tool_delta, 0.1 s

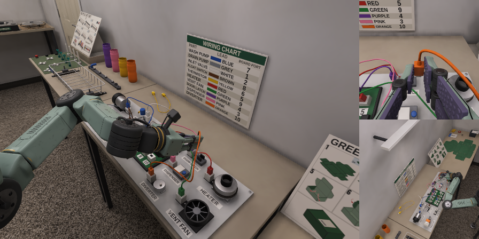R 55 416 493, 69 47 56, 63 -1 -77, 15. Base. Camera 1450, 2 57 82, 100 -3 0

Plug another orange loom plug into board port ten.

R500499499500500500485 B480534500
